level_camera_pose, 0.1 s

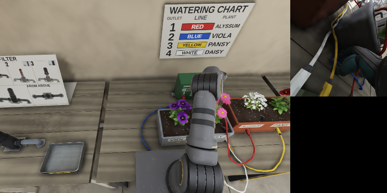R 318 700 435, -27 94 22, -13 19 -97, 24, tips 13 21 105, 21 57 105, 5 58 105. Base. Head -3 53. Camera 1558, 0 80 60, 100 0 0
R579675359473594522487519403024t500500500i500500500m500500500 B500500500 E500500

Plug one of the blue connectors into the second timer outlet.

hold
